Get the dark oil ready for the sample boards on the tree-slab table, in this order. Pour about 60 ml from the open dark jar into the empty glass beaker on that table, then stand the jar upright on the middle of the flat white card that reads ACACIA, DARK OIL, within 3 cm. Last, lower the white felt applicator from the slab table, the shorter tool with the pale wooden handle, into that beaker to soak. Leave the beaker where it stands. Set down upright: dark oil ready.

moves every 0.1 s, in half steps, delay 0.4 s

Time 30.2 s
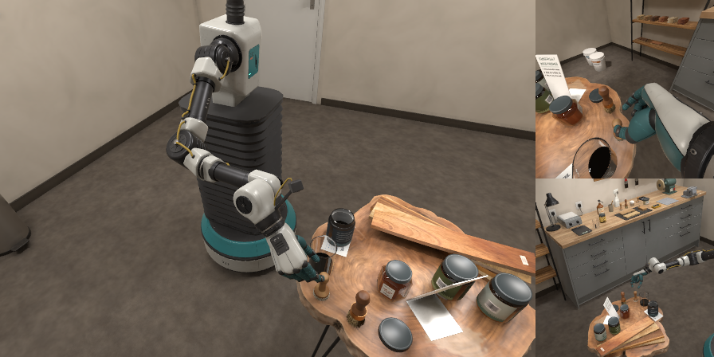C539 R521650350564577506510500400021t515522624i515572626m506543574r490540566l479539560e434620433

R507514504
R503506503
R500498503
hold
hold
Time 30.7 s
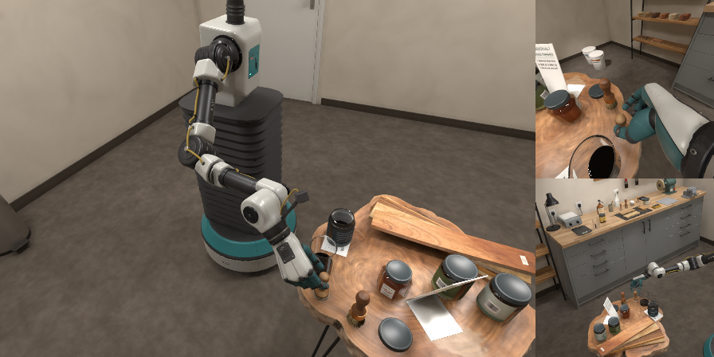C539 R525657350564577506509500400021t515522624i515572626m506543574r490540566l479539560e440626436

Rt500506500i500494500
hold
Rt500506500i500493500
Rt500505500i500493500
Rt499505500i500493500
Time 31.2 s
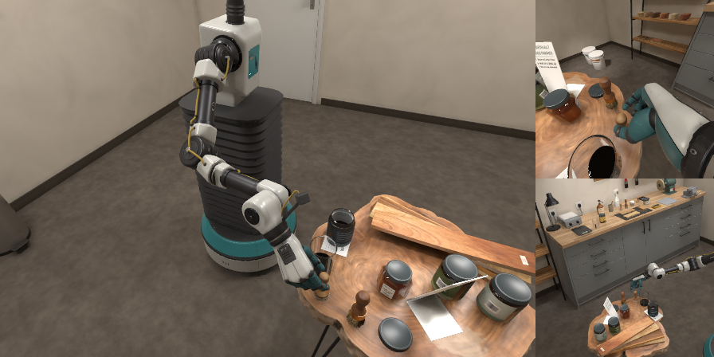C539 R525658350564577506509500400021t515522624i515572626m506543574r490540566l479539560e441626436

Rt500502499i500496499
Rt500506498i501493498m500500498r500500498l500500498
Rt501508497i501492497m500500497r500500497l501500497
R499490504t501510498i501492498m500500497r500500497
R499480504m500500497r500500497l501500497
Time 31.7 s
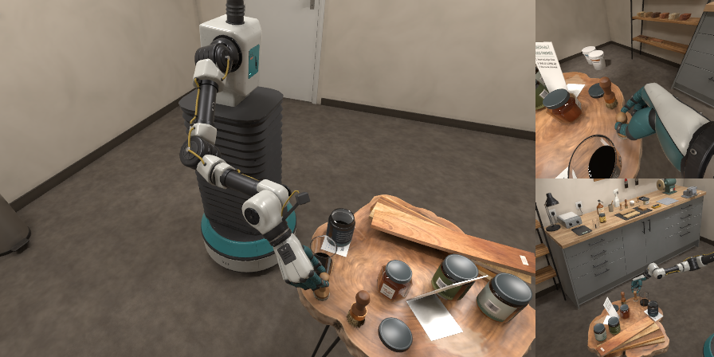C539 R525658350564577506509500400011t515528625i515564627m506543574r490540566l479539560e441626436

R499464507t501509498m500500497r500500497
R499450507m500500497r500500497l500500498
R501434508m500500497r500500497l500500498
R501420508
R501410511m500500497r500501498l500501498
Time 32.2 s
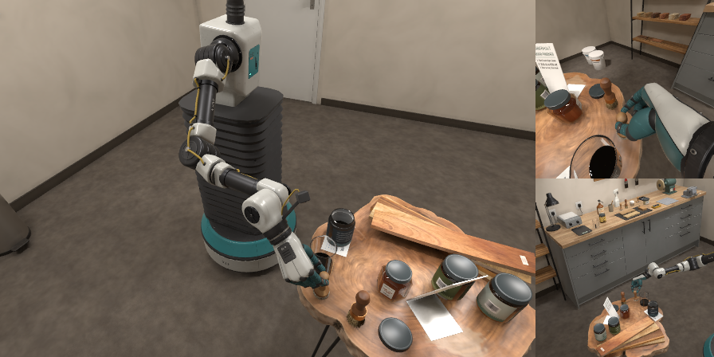C539 R525657350564577506509500400010t515529624i515563626m506544570r490540562l479539556e441626436

R501406514
R503414528
R508428550i502491497m500501499r500501499l500501499
R511454569500498500500
R514478574
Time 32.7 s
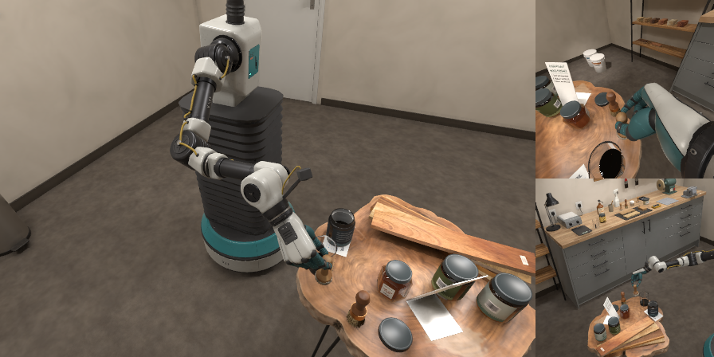C539 R526640352564577505508500400010t515529624i515563626m506544566r490540559l478540553e437620433

R512498567
R511508553
R506508536
R503506521
R501502511
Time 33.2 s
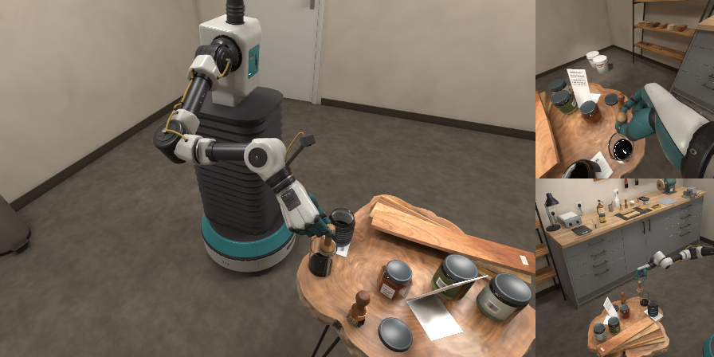C539 R528629363564577505509500400010t515528624i516563626m507545565r490541557l478541552e428610430

hold
R499496504
hold
hold
R499510502
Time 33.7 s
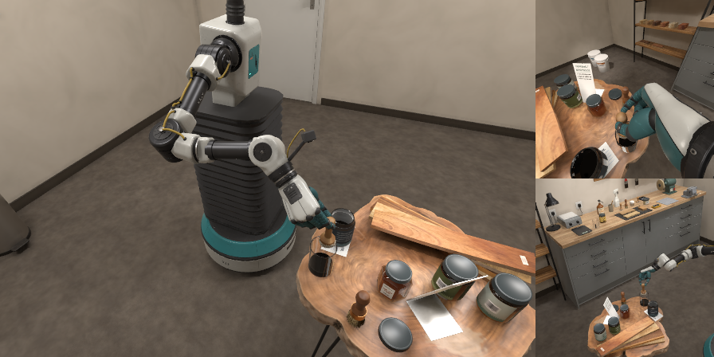C539 R529631371564577506509500400010t515528624i516563626m507545565r490541557l478541552e424609431

R498524499
R498538499
R498544499
R500552500
R499558502
